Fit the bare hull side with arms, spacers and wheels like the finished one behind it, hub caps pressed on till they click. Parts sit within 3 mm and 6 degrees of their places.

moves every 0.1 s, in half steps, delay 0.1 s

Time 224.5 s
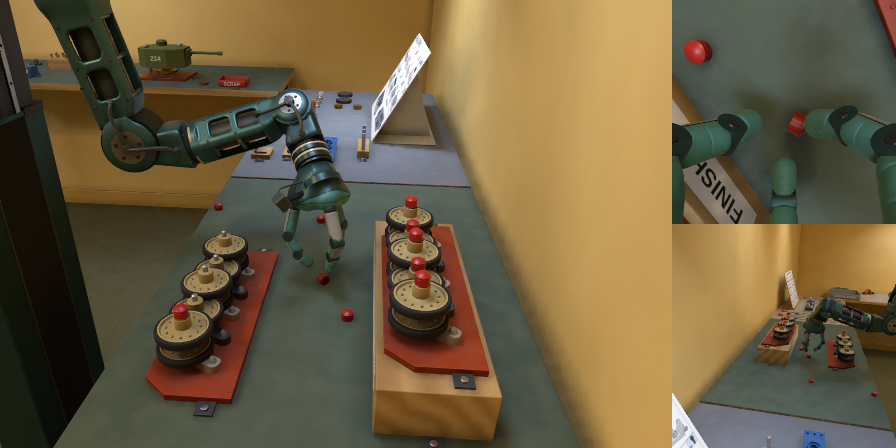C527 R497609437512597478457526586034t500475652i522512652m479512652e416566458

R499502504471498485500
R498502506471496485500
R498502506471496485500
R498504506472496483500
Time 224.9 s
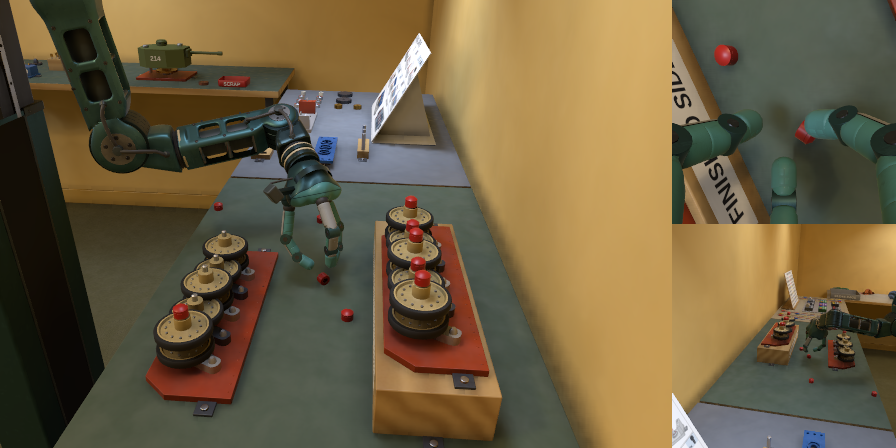C527 R497609437524587457459549577034t500475652i522512652m479512652e411567459

R498504506472496483500
R498502506471496485500
R497504503471498485500
R497504503471498485500
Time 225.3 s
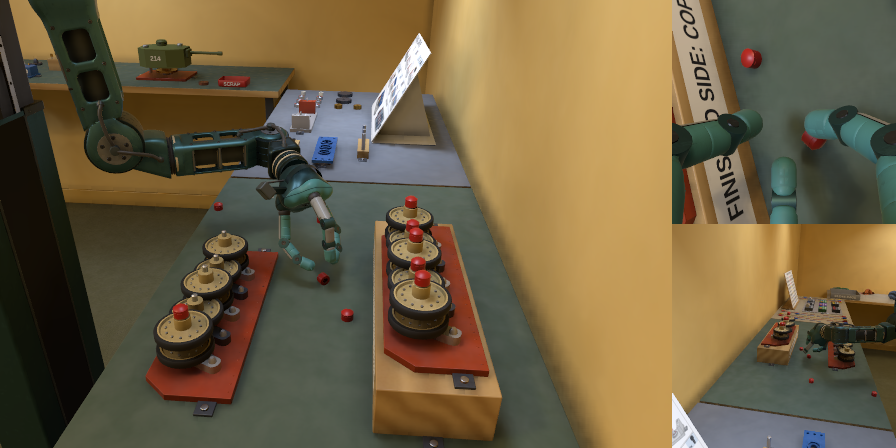C527 R497609438535572440465570563034t500475652i522512652m479512652e410567460

R499502504471496485500
R499504504473496486500
R499514502485498490500
R499524502
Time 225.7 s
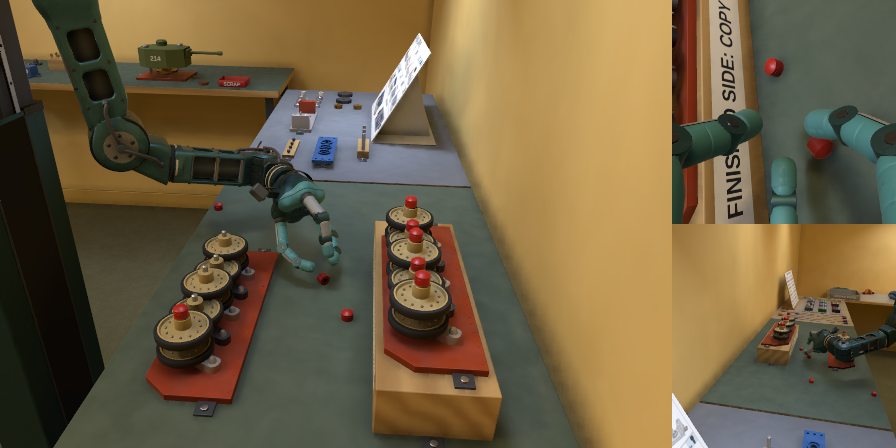C527 R496609438544554428472584546034t500475652i522512652m479512652e412567462

R500530500500500500500
R500528500
R500520500
R500514500t500502500i498499500m502499500
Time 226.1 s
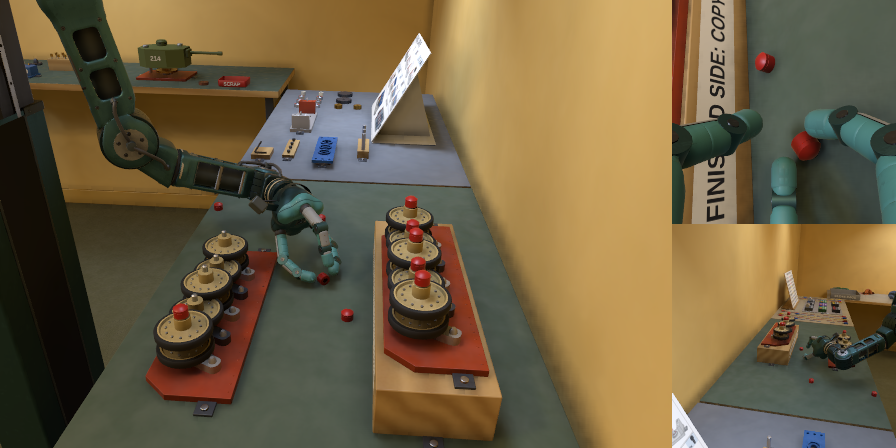C527 R496615438545553428472585545034t500475652i522512652m479512652e415566463

Rt500504500i496498500m504498500
R500504500t500504500
Rt500504500i496498500m504498500
Rt500504500i496498500m504498500
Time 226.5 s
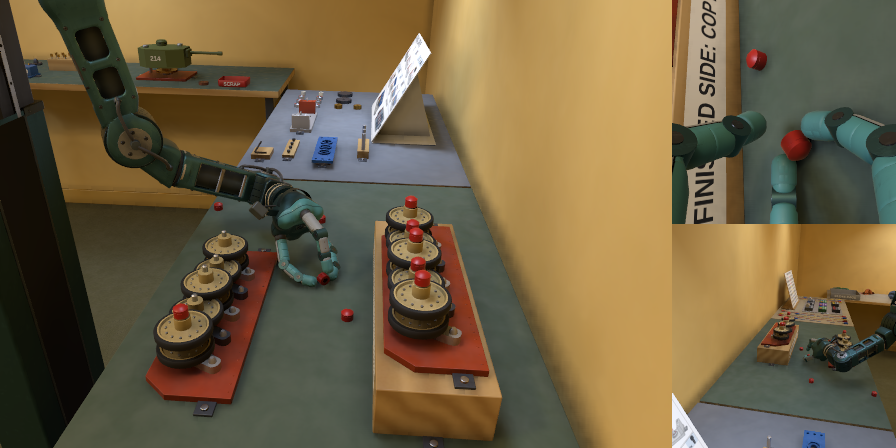C527 R496617438544553428472585545026t500478652i518511652m482510652e415566463

Rt500504500i496498500m504498500
Rt500504500i501500500m501500500
Rt500504500i501500500
Rt500504501
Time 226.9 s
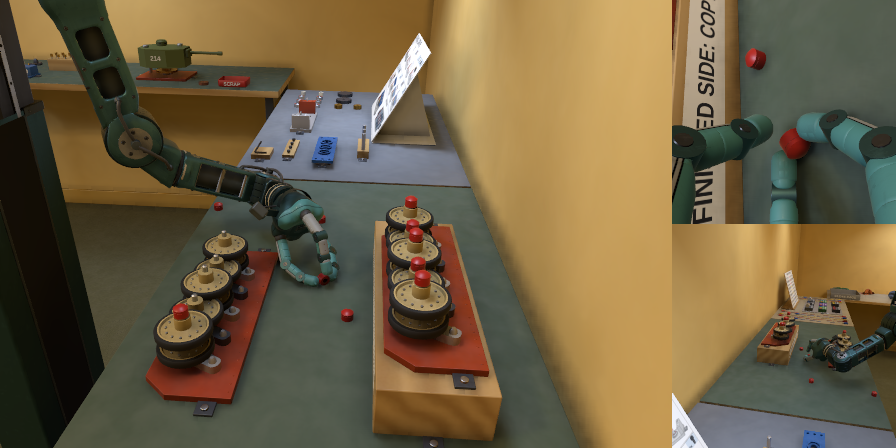C527 R496617438544553428472585545020t500483652i517510653m484510653e415566463

Rt500504501
Rt500505500
Rt500506500
Rt500506500
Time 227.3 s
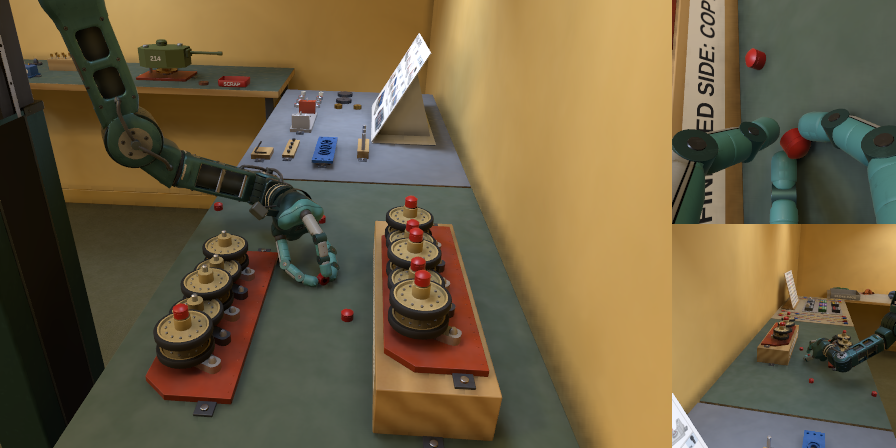C527 R496617438544553428472585546017t500489653i518510653m483510653e415566463

Rt500506500
Rt500503498i495497498m505497498
R501500498501500503500t500504496i492495496m508495496
R501496496512500509500
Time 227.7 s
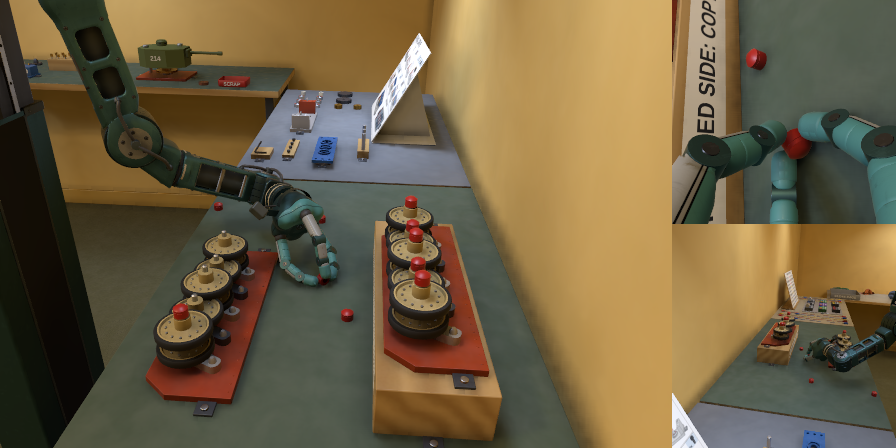C527 R496617438544553428472585546013t500493653i517510652m485509652e415566463

R502490494524500515500t500505498i492496497m508496497
R502490494528500517500t500504499
R502494494528500517500t500503499
R502496494530500517500i492496497
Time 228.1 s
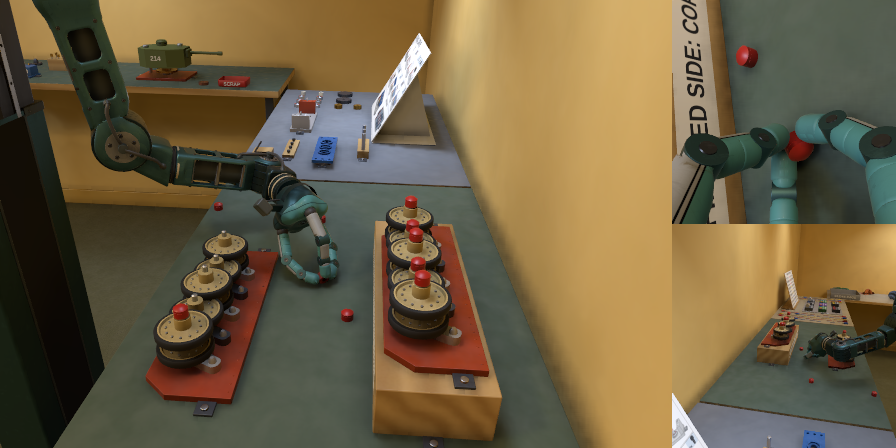C527 R497616437537569439464572559010t500495651i516509652m486508652e410567460

R503496497530500517500
R503498497528500517500m508496496
R504500495528500517500
R505498493529500519500t500502499
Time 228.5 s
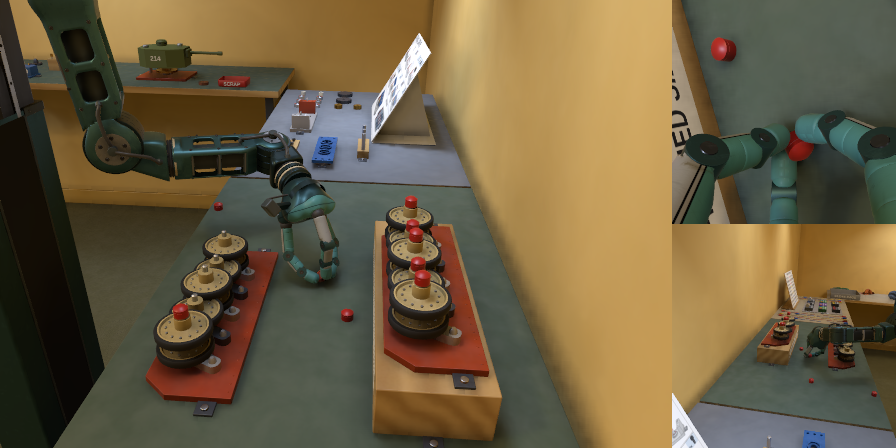C527 R497616437527586456455552573010t500495651i516509652m486508652e410567459

R504498495529500519500i492496496
R504500495528500517500i492496496
R502502494528500517500i492497496
R502502494530500517500i492497496m508496496
